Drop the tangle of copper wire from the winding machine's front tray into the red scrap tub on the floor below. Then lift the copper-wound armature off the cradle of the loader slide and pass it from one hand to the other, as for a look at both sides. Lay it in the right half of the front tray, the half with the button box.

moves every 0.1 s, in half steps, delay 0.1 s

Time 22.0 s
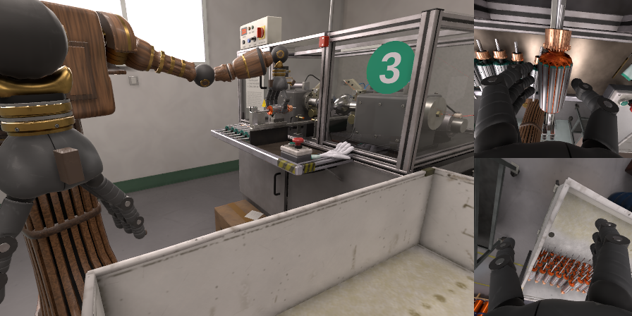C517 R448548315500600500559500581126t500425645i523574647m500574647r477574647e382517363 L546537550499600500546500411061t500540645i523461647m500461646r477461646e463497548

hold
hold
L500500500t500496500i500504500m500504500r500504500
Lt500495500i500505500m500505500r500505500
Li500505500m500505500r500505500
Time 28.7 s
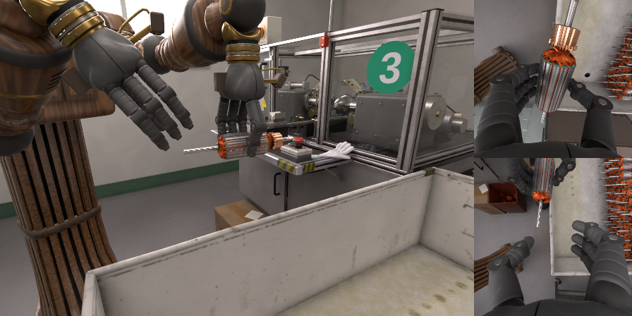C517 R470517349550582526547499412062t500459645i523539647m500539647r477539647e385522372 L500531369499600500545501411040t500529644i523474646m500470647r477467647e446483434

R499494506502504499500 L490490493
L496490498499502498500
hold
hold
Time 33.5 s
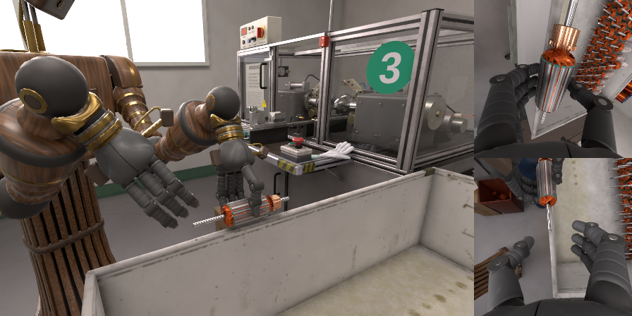C517 R470550350552582526544500410062t500459645i523539647m500539647r477539647e385556373 L502566368520588456551452428040t500529644i523473646m500470647r477467647e434554444

L498502501
L497502502500500500500
L497498502
hold
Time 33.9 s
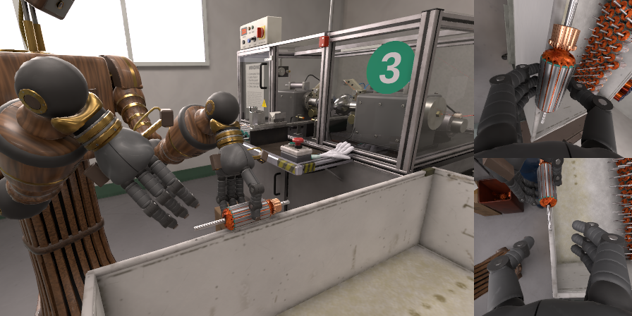C517 R470550350552582526544500410062t500459645i523539647m500539647r477539647e385556373 L502567368520587455551451429040t500529644i523473646m500470647r477467647e433556445

L497496502
hold
hold
L498500501t500483495i500510498m500511498r500511499
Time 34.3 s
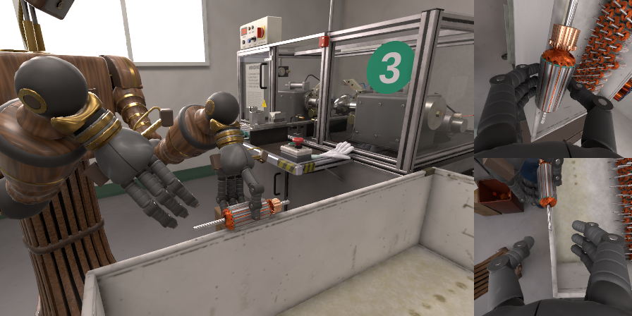C517 R470550350552582525544500410062t500459645i523539647m500539647r477539647e385556373 L502567368520587455551451429040t500529644i523473646m500470647r477467647e433556445

Lt500498500i500501500m500501500r500501500
Lt500501500i500499500m500499500r500499500
Lt500502500i500497500m500498500r500498500
Lt500503500i500496500m500497500r500497500
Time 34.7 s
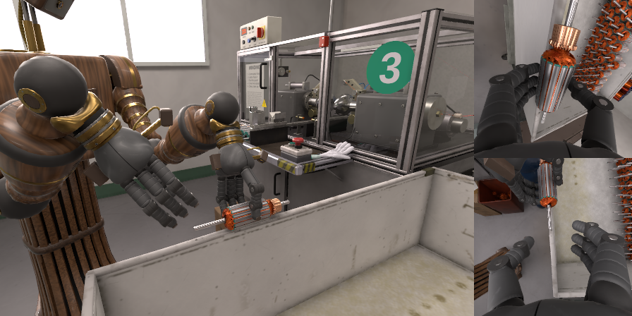C517 R470549350552582525544500410062t500459645i523539647m500539647r477539647e385556373 L502567368520587455551451429045t500531645i523471647m500468647r477465647e433556445

Lt500507500i500492500m500493500r500493500
Lt500516500i500486500m500488500r500489499
Lt500513500r500493499
Lt500508500
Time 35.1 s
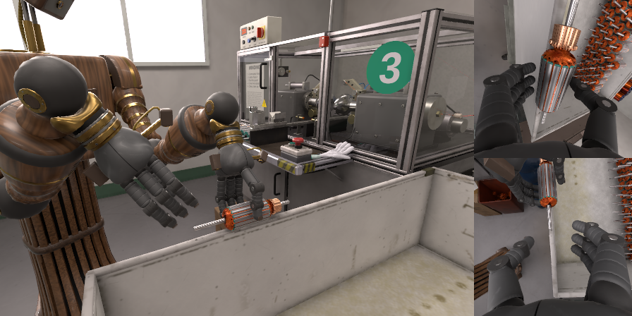C517 R470550350552582525544500410062t500459645i523539647m500539647r477539647e385556373 L502567368520587455551451429066t500543645i523460647m500459647r477457647e433556445

hold
hold
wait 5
R504500502501500502500
R512502506502500503500
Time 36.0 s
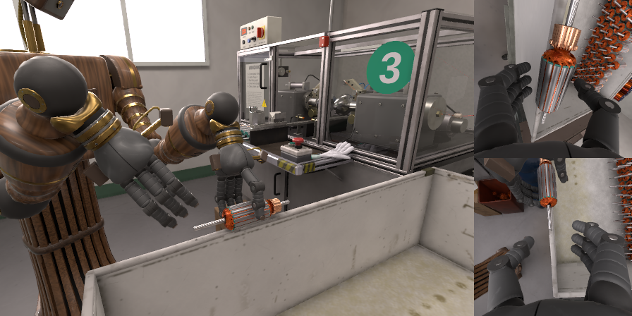C517 R470550350551582526544501410062t500459645i523539647m500539647r477539647e385555373 L502568368520587455551451429071t500545645i523457647m500456647r477456647e433556445

R524506512504500505500 L498498501
R540510520508500507500 L498494504
R555514526511498512500 L498486507
R567518532514498515500 L494474512
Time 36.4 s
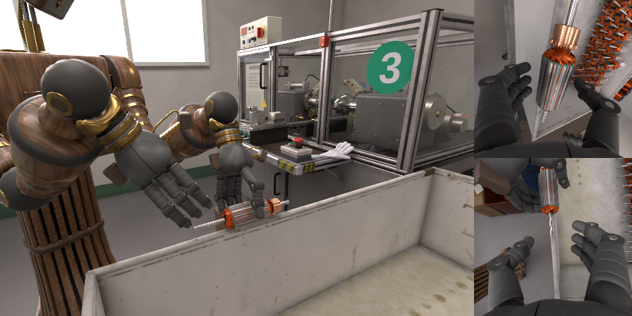C517 R479552354546583531545508411062t500459645i523539647m500539647r477539647e391549375 L501566369520587455551451429071t500545645i523457647m500456647r477456647e433556445

R569520535514500515500 L492464519497500500500
R567520535512500513500 L489456528496502498500
R560520532512500509500 L486448538492504496500
R551522527508500507500 L485444544487506492500
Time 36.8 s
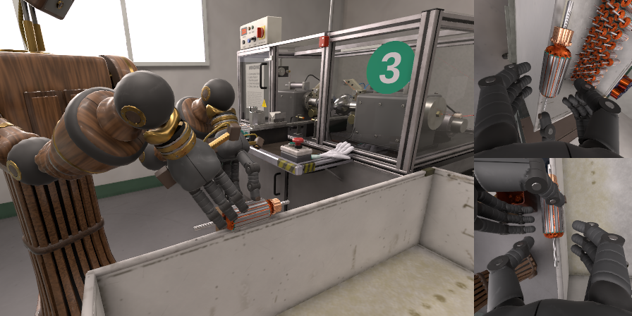C517 R492556361537584539544521413062t500459645i523539647m500539647r477539647e397538375 L500558374521585452550449430071t500545645i523457647m500456647r477456647e433557446

R538526524506500505500 L486444548483510490500
R526528521 L489448551476512488500
R516528518 L490452550472514486500
R511526514 L493458543471514485500
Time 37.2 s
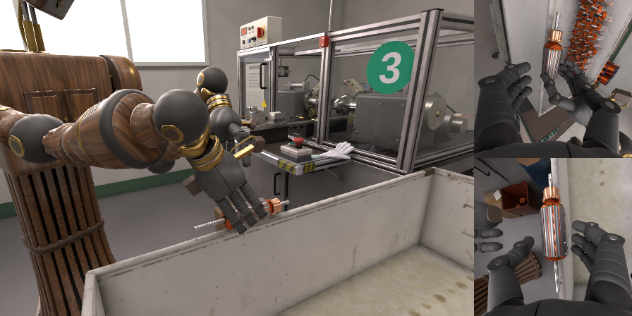C517 R500563367534584543543526414062t500459645i523539647m500539647r477539647e402527376 L497545385524573436538432437071t500545645i523457647m500456647r477456647e434565456

R508522511 L497462535472514486500
R506516508 L501470524472514486500
R505508504 L503476518473514488500
L505482514477512490500
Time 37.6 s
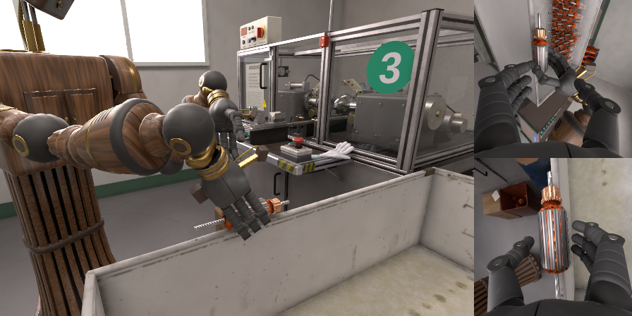C517 R501567368535584542543526414062t500459645i523539647m500539647r477539647e402526377 L497538391523555420524417450071t500545645i523457647m500456647r477456647e438571471

L504486509483508490500
L502490506488506494500
L501494502493504498500
hold
